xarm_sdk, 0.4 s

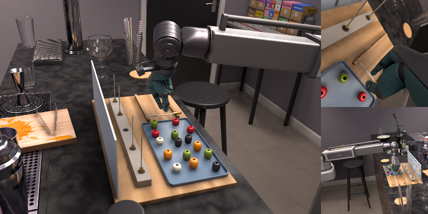R 646 -412 65, -18 26 -95, -13 -96 -24, 2, tips 15 32 122, 16 62 122, 7 36 87, -8 31 79, -18 32 70. Base. Camera 1088 220 471, -50 -73 -47, -84 55 4
arm.set_servo_cartesian([646.1, -412.1, 65.3, -165.6, 11.7, -4.7])
arm.set_gripper_position(18)
arm.move_thumb(15.3, 32.3, 122.1)
arm.move_index(16.1, 62.3, 122.3)
arm.move_middle(6.7, 36.2, 86.8)
arm.move_ring(-8.3, 31.4, 78.5)
arm.move_little(-18.2, 32.4, 70.2)
base.move(0.0, 0.0, 0.0)

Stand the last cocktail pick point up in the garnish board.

arm.set_servo_cartesian([614.9, -415.2, 60.6, -165.1, 29.0, -6.1])
arm.set_gripper_position(20)
arm.move_thumb(15.4, 32.2, 122.2)
arm.move_index(16.0, 61.9, 122.5)
arm.move_middle(6.7, 36.2, 86.7)
arm.move_ring(-8.3, 31.4, 78.3)
arm.move_little(-17.7, 32.0, 70.4)
base.move(-0.1, -0.1, 0.0)
